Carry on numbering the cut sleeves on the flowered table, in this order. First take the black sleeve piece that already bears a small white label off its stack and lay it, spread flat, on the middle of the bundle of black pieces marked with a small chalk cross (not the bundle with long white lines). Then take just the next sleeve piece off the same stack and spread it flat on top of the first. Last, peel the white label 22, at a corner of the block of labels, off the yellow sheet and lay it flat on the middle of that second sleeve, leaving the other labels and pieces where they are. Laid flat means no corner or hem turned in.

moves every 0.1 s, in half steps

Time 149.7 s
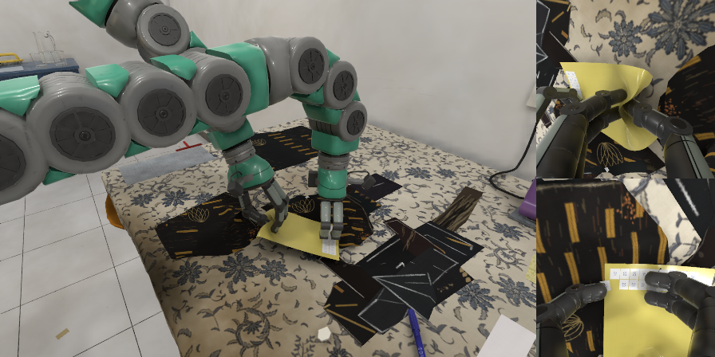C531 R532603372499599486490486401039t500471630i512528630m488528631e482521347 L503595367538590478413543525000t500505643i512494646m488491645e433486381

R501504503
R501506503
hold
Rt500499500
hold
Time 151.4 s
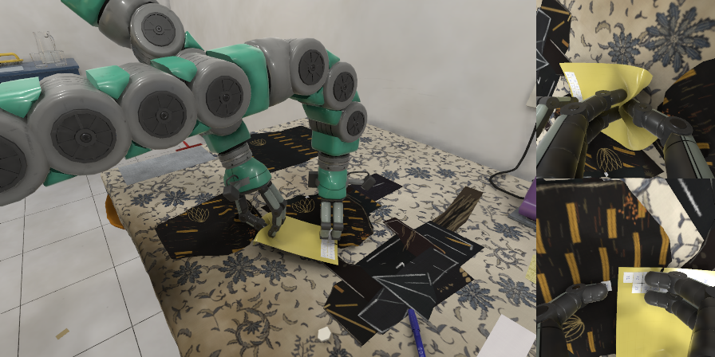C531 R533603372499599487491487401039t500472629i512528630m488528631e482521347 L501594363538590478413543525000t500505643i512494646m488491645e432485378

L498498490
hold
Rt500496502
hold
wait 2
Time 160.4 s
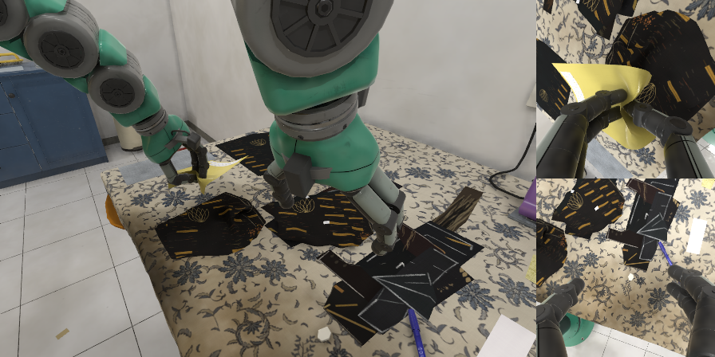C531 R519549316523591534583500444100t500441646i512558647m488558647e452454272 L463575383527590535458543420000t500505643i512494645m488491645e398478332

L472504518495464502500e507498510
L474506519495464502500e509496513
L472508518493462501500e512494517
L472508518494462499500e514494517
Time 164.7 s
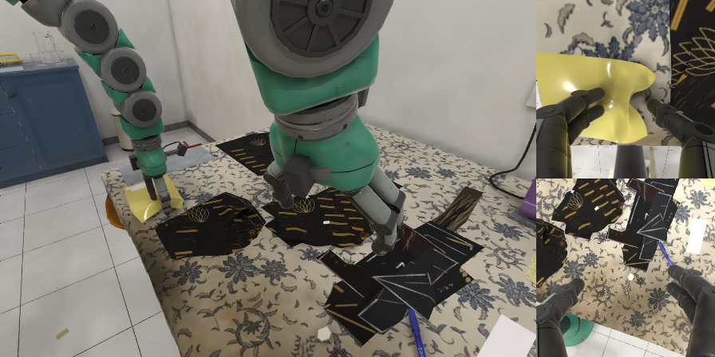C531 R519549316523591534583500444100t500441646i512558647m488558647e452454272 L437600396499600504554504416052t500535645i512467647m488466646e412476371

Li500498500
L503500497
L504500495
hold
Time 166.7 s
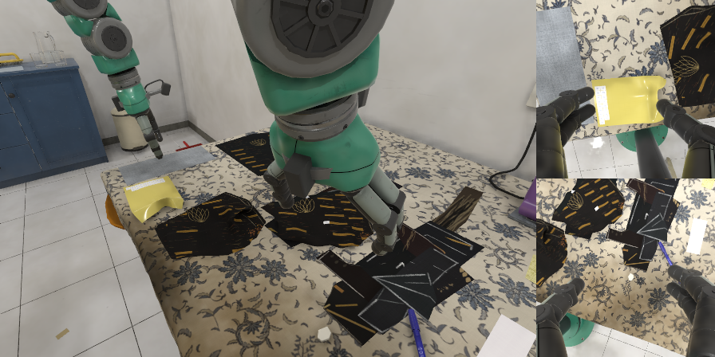C531 R519549316523591534583500444100t500441646i512558647m488558647e452454272 L433569415519598508538500407077t500547645i512454647m488454646e391453383

L485434572506518481500t500507500i500493500m500493500
L481436571508518482500t500502500i500498500m500498500
L481438571507518484500t500507500i500493500m500493500
L484438570507516484500t500501500i500498500m500498500
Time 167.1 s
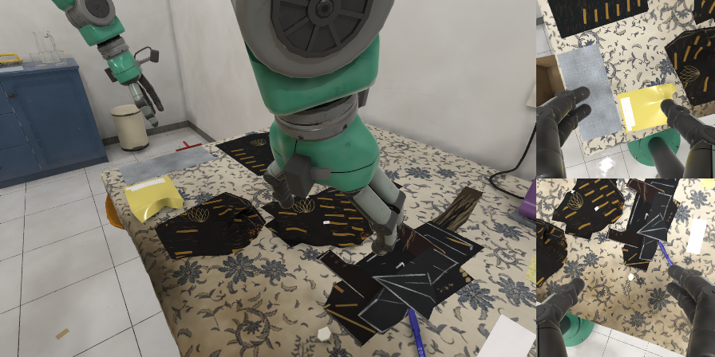C531 R519549316523591534583500444100t500441646i512558647m488558647e452454272 L430555431533594508525500403087t500553645i512449647m488449646e374444397

L487448558507514485500t500506500i500493500m500493500
L491462544505510489500t500510500i500490500m500490500
L496480524502506495500t500511500i500490500m500490500
hold
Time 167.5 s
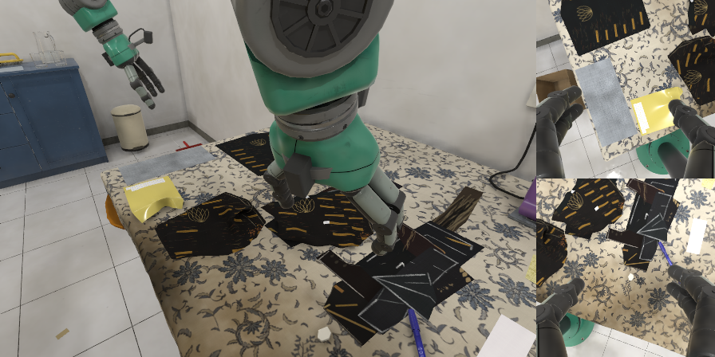C531 R519549316523591534583500444100t500441646i512558647m488558647e452454272 L429548438540591508519501402104t500561646i512440647m488440647e364441406

hold
hold
hold
hold
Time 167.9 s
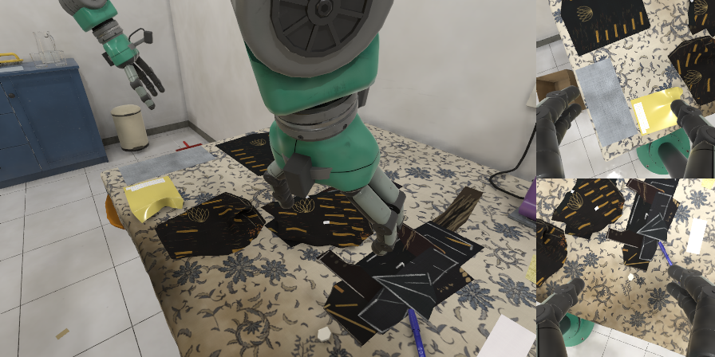C531 R519549316523591534583500444100t500441646i512558647m488558647e452454272 L429548438540591509519501402110t500564646i512438647m488438647e364441406

hold
hold
hold
hold
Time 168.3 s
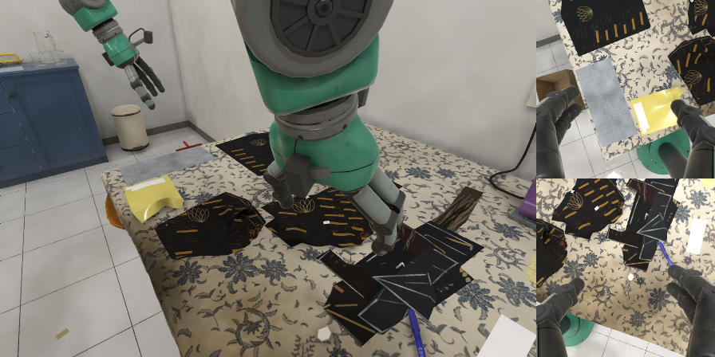C531 R519549316523591534583500444100t500441646i512558647m488558647e452454272 L429548438540591509519501402110t500564646i512438647m488438647e364441406

hold
hold
hold
hold
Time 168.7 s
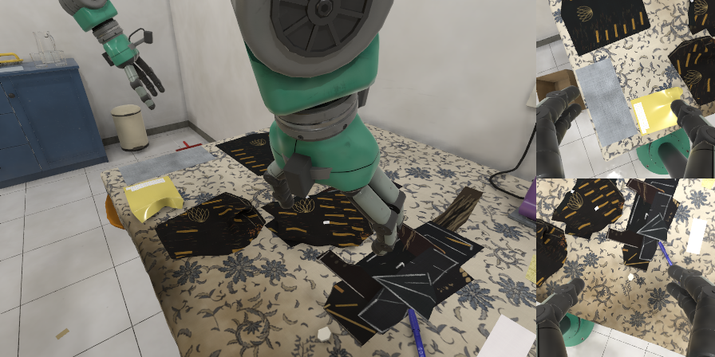C531 R519549316523591534583500444100t500441646i512558647m488558647e452454272 L429548438540591509519501402110t500564646i512438647m488438647e364441406

done
